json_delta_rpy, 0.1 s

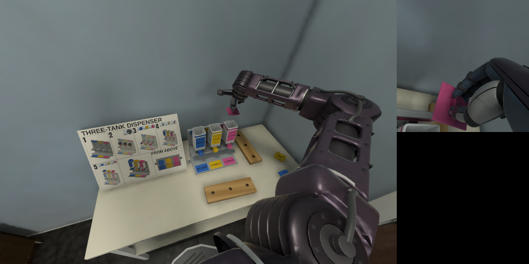R 462 -503 286, 0 -3 -100, 68 -73 2, 10, tips 13 27 104, 20 49 105, 5 50 105, -8 36 47, -18 35 42. Base. Head -36 45. Camera 116 -52 679, 57 -41 -71, -59 -81 0

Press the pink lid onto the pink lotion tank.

{"arm": {"position": {"x": -9.3, "y": 9.4, "z": -4.2}, "rotation": {"roll": -0.1, "pitch": -0.1, "yaw": 2.8}, "grip": 0.00, "thumb": {"thumb_x": 0.1, "thumb_y": 1.5, "thumb_z": -1.0}, "index": {"index_x": -0.7, "index_y": -1.3, "index_z": -0.7}}}
